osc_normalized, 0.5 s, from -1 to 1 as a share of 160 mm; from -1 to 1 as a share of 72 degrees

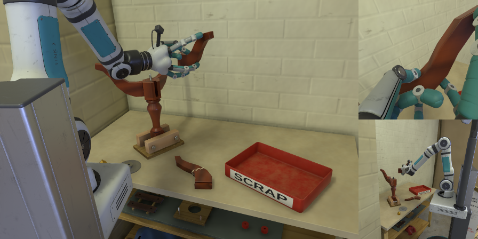R 586 -198 393, 67 -74 -6, -31 -20 -93, 65, tips 0 -6 144, 111 -36 130, 27 42 152, -38 54 149, 20 6 93. Base. Camera -411 -364 626, 89 19 -42, 17 -98 -8

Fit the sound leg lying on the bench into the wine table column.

[-0.003, 0.006, 0.003, 0.000, 0.000, 0.000, 0.37, 0.000, 0.000, 0.000, 0.000, 0.000, 0.000, 0.000, 0.000, 0.000, 0.000, 0.000, 0.000, 0.000, 0.000, 0.000, -0.158, 0.512, -0.001]
